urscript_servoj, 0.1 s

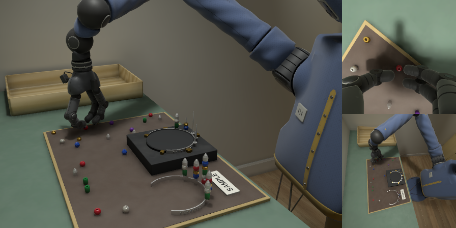R joints 132 30 -129 98 -69 33 -76, 796 -215 809, 0 1 -100, -67 -74 0, 17, tips 0 -21 159, 15 19 160, -15 19 160. Torso joints 335. Base. Camera 767 856 1262, -20 -91 -37, -98 22 0
servoj([2.3065, 0.5167, -2.2588, 1.7112, -1.2073, 0.5791, -1.3202])
rq_move(226)
set_thumb([0.000, -0.021, 0.159])
set_index([0.015, 0.019, 0.160])
set_middle([-0.015, 0.019, 0.160])
set_torso([0.335])
set_base([0.000, 0.000, 0.0000])

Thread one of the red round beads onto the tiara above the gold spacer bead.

servoj([2.3047, 0.5170, -2.2582, 1.7127, -1.2059, 0.5758, -1.3180])
set_middle([-0.015, 0.018, 0.160])
set_base([0.000, 0.000, -0.0002])
